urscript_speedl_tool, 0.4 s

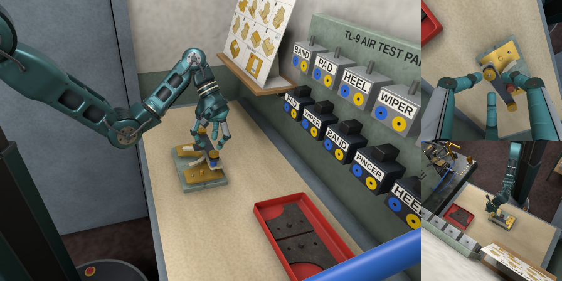R 9 487 695, 1 100 1, -72 0 69, 41, tips 0 -29 153, 25 14 152, -25 14 152. Base. Camera 655, 1 57 82, 100 -1 0

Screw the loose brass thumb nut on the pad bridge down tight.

speedl(in_tool([0.040, 0.018, -0.033, 0.00, 0.02, -0.61]), a=5)
rq_move(184)
set_thumb([0.000, 0.000, 0.000])
set_index([0.000, 0.000, 0.000])
set_middle([0.000, 0.000, 0.000])
set_base([0.000, 0.000, 0.000])
